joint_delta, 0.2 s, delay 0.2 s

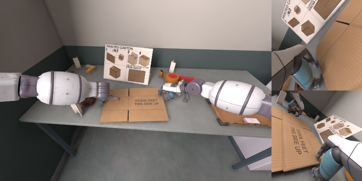R joints 82 64 -77 99 81 -24 -15, 754 -286 827, 23 12 -96, 70 67 25, 20, tips 21 31 152, 22 88 155, 8 54 93. L joints 114 35 -118 101 35 -70 76, 781 169 819, 7 38 -92, -100 8 -4, 22, tips 17 -29 153, 22 -90 155, 8 -54 93. Torso joints 456. Base. Head -7 43. Camera 204 -10 1421, 73 -9 -68, -12 -99 0

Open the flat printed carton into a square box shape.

R489509507519485528521509t502491502i500500501m500500500 L490497507513475459551493t505496500i500506499m500500495 T499 B500500500
